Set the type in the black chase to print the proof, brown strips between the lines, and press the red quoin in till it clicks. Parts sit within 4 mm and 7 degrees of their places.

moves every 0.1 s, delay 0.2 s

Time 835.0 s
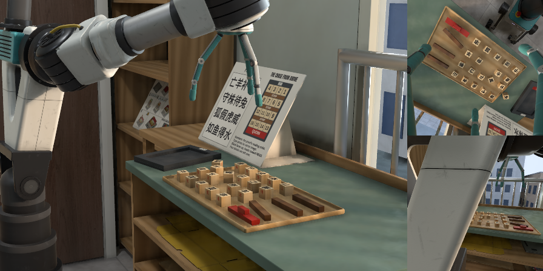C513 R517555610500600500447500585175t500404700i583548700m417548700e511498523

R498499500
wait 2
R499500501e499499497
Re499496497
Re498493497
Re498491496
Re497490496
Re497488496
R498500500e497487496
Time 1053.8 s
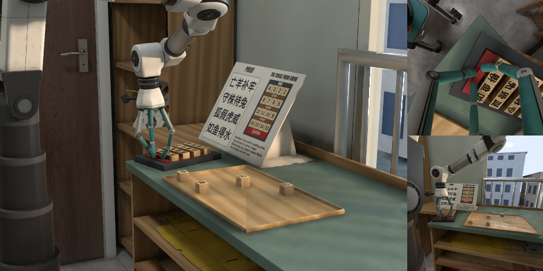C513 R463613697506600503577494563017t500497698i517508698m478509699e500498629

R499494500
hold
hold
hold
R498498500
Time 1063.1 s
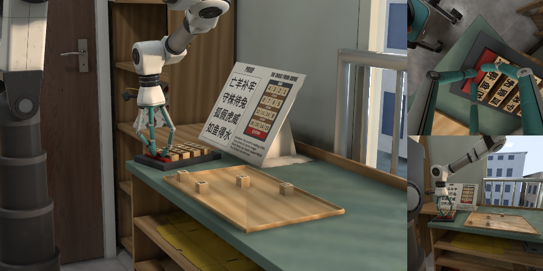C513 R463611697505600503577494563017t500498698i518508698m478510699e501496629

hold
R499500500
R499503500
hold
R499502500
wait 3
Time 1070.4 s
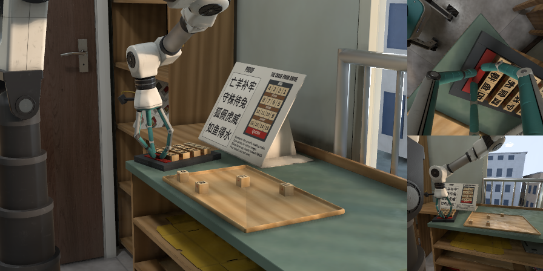C513 R463613697510599507576488564019t500497698i519509699m478510700e500495629

Rt500497500i501501500
Rt500497500i502502500m498501500
Ri502502500m499500500
Rt500498500m501499500
Rt500492501i499500500m503500500
R498500501t500489501i497500500m505500500
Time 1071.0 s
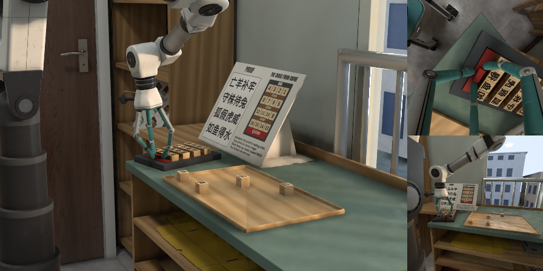C513 R463613697510599507576488564027t500492698i523511699m476511700e500495629

Ri496499500m505499500
Ri496499500m505499500
R498499500i496499500m506499500
Ri496499500m506499499
Ri496498500m507498499
Ri496498499
R498497501i495498499m508498498
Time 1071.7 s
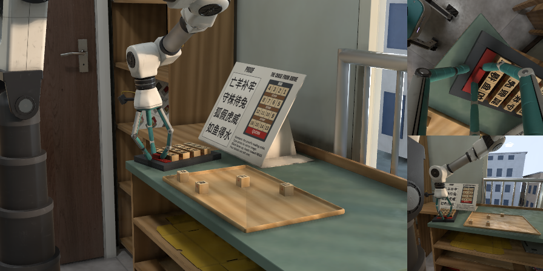C513 R463613697510599507576488564031t500481699i520511700m479511700e500495630

R498493501m509498498
R498486501i494498499
R498477501m510497497
R498472502500500500500t500493500i500501498m505501497
R497473504499500501500t500487500i511506500m491506500
R495475507498500502500t500483500i517509500m481510501
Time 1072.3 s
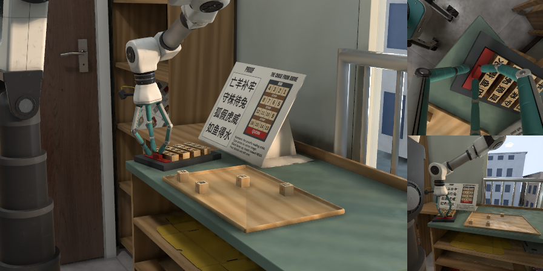C513 R462608697510599507576488564022t500481699i515509699m487509698e500493629

R493472511498500503500t500484500i517510501m480509502
R491470514497500504500i511506500m487506501
R490469515497500504500i505503500
R490471515497500504500
R491474514497500504500
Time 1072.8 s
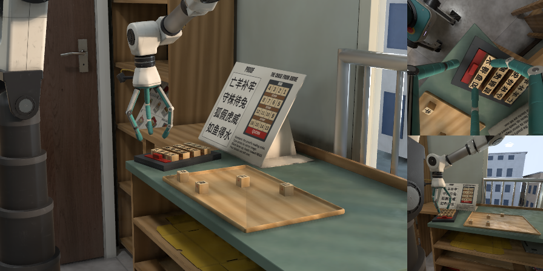C513 R460597700506600504576493564069t500459699i535520699m465520700e501488630

R492479512497500504500
R494484510
R495490507499500502500
hold
hold
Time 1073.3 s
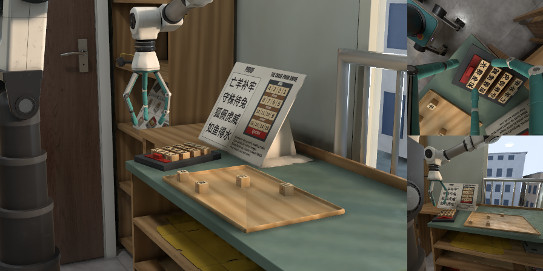C513 R457587705501600500577499564070t500459699i536521699m464520700e499485633

hold
hold
hold
hold
hold
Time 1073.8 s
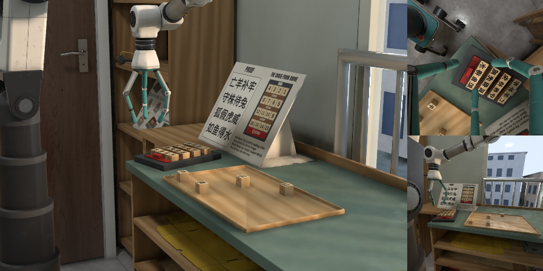C513 R456587706500600500577500564070t500459699i536521699m464520700e499485633

hold
hold
hold
hold
hold
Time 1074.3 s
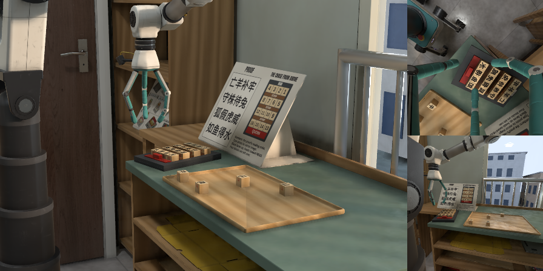C513 R456587706500600500577500564070t500459699i536521699m464520700e499485633

done
